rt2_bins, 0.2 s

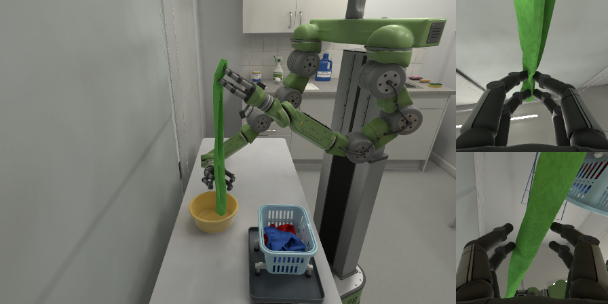R 577 -18 235, 16 98 14, -92 20 -32, 60, tips 18 -38 147, 18 38 146, -18 38 147, -18 -39 146. L 551 -11 645, 78 -28 56, 33 94 2, 0, tips 17 7 147, 18 -10 147, -18 -7 147, -18 8 148. Base. Camera 904 804 821, -36 -82 -45, -91 41 -2

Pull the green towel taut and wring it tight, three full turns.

0 128 128 128 128 128 128 133 128 128 128 128 128 128 128 128 128 128 128 128 129 128 147 113 132 118 255 128 128 128 128 128 128 128 128 128 128 128 128 128 128 128
